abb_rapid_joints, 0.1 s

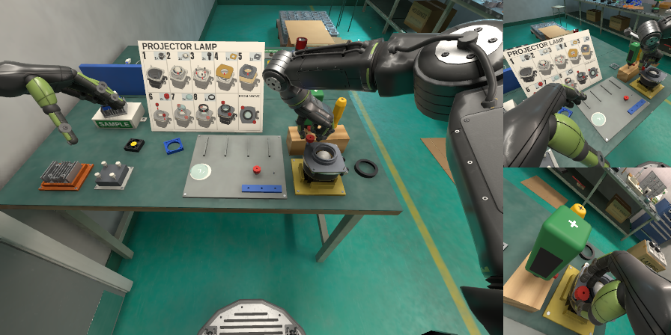R joints 105 10 -125 67 94 -97 142, 564 -177 126, 1 -1 -100, -5 -100 1, 29, tips 15 26 124, 24 70 125, 6 69 126, -10 42 57, -22 41 52. L joints 54 71 -26 100 111 -79 17, 440 293 287, -21 -54 -82, -93 36 1, 96, tips 15 12 123, 21 -106 124, 4 -106 125, -13 -107 122, -28 -104 102. Torso joints 398. Base. Head -1 51. Camera 99 1 553, 63 -1 -78, -2 -100 0
T_ROB_R: MoveAbsJ [105.3,10.2,-124.8,66.9,94.2,-97.5,142.4], vmax, fine, tool0;
T_ROB_R: g_MoveTo 28.7;
T_ROB_R: Set_thumb [14.7,25.7,124.1];
T_ROB_R: Set_index [23.9,69.7,125.4];
T_ROB_R: Set_middle [6.2,69.2,125.5];
T_ROB_R: Set_ring [-10.3,42.4,56.7];
T_ROB_R: Set_little [-22.1,41.1,51.5];
T_ROB_L: MoveAbsJ [53.6,70.9,-26.1,100.1,111.0,-79.3,17.0], vmax, fine, tool0;
T_ROB_L: g_MoveTo 96.0;
T_ROB_L: Set_thumb [15.0,12.0,123.1];
T_ROB_L: Set_index [21.1,-105.7,124.2];
T_ROB_L: Set_middle [4.0,-106.2,125.3];
T_ROB_L: Set_ring [-12.6,-106.9,121.5];
T_ROB_L: Set_little [-28.1,-104.4,102.2];
Set_torso [398.1];
Set_base [0.0,0.0,0.0];
Set_head [-0.9,50.8];

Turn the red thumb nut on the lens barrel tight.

T_ROB_R: MoveAbsJ [108.2,17.5,-123.8,82.9,81.6,-88.3,130.3], vmax, fine, tool0;
T_ROB_R: g_MoveTo 29.5;
T_ROB_R: Set_thumb [14.8,24.9,124.2];
T_ROB_R: Set_index [23.9,70.1,125.5];
T_ROB_R: Set_middle [6.2,69.7,125.7];
T_ROB_R: Set_ring [-9.9,39.9,61.0];
T_ROB_R: Set_little [-21.5,40.1,55.5];
T_ROB_L: MoveAbsJ [53.5,70.9,-26.1,100.1,110.9,-79.3,16.9], vmax, fine, tool0;
Set_base [0.1,0.0,0.0];
